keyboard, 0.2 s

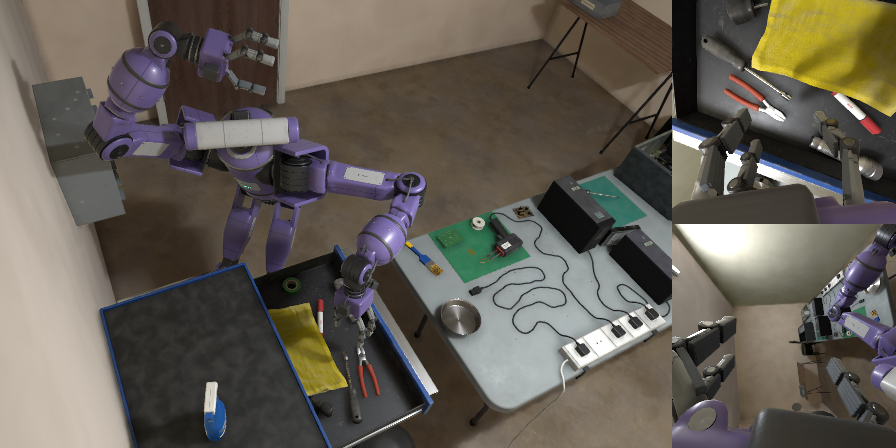R -76 749 1088, 97 22 -6, -20 95 24, 128. L 206 1423 781, 7 97 -21, -80 18 56, 87. Camera 1555, 8 76 64, 99 -11 0

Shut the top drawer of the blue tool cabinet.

L> d26 r6 s6 i1 q5 j3
